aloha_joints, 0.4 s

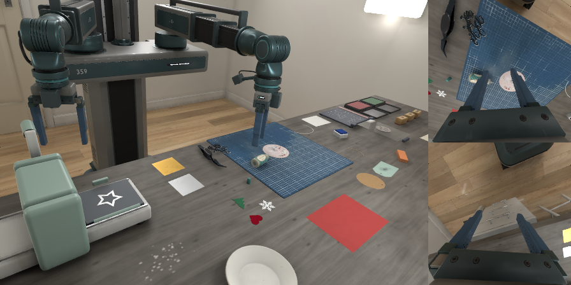R joints 23 2 9 0 -90 3, 430 -330 805, 0 0 -100, 44 90 0, 80. L joints -5 109 80 0 -87 35, 650 118 805, 5 -1 -100, -50 87 -3, 50. Torso joints 554. Camera 1104 -416 1154, -68 56 -48, 60 80 9
[-0.084, 0.109, 0.080, 0.007, -1.518, 0.604, 0.62, 0.401, 0.002, 0.009, 0.003, -1.567, 0.050, 1.00, 0.554]

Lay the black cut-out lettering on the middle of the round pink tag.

[-0.145, 0.102, 0.073, 0.010, -1.533, 0.947, 0.62, 0.401, 0.002, 0.009, 0.004, -1.567, 0.050, 1.00, 0.554]
